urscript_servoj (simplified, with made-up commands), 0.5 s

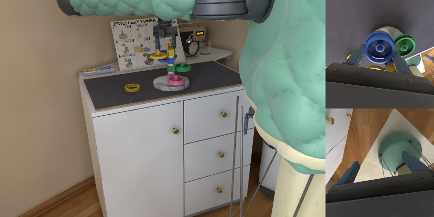R joints 34 42 -79 119 -130 82 -72, 441 -82 656, -14 10 -98, -56 -83 0, 110. L joints 87 49 -96 99 86 -82 18, 805 275 967, 0 0 -100, -54 -84 0, 73. Torso joints 729. Camera -634 472 1329, 90 -11 -42, -13 -99 -3
right: servoj([0.5961, 0.7302, -1.3832, 2.0813, -2.2670, 1.4303, -1.2494])
right: rq_move(0)
left: servoj([1.5105, 0.8606, -1.6778, 1.7261, 1.5021, -1.4236, 0.3083])
left: rq_move(87)
set_torso([0.729])

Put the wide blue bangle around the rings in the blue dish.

left: servoj([1.4854, 0.8564, -1.6831, 1.7219, 1.4749, -1.4004, 0.3129])
left: rq_move(59)
